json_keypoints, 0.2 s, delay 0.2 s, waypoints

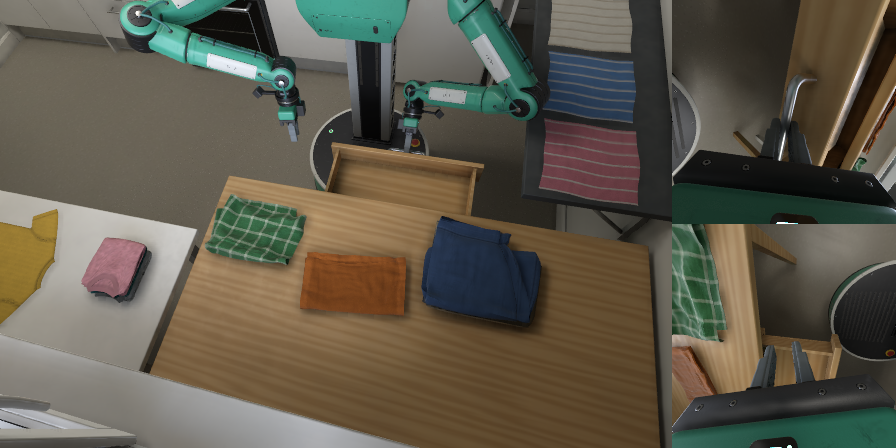R 418 -130 916, 25 5 -97, -95 -17 -25, 22. L 275 207 704, 72 0 -69, 69 0 72, 12. Base. Camera 1171 292 1984, -40 -19 -90, -24 97 -9
{"right": {"points": [388.2, -136.5, 1031.9, 438.1, -126.6, 921.2, 397.9, -133.7, 910.5]}, "left": {"points": [188.7, 207.6, 787.0, 286.3, 207.5, 715.5, 264.5, 207.4, 692.7]}, "base": [0.0, 0.0, 0.000]}

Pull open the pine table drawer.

{"right": {"points": [387.8, -137.0, 1032.0, 437.7, -127.0, 921.3, 397.6, -134.1, 910.6]}, "left": {"points": [174.4, 207.6, 788.4, 266.9, 208.5, 711.2, 252.8, 208.6, 697.0]}, "base": [0.1, 0.0, 0.000]}
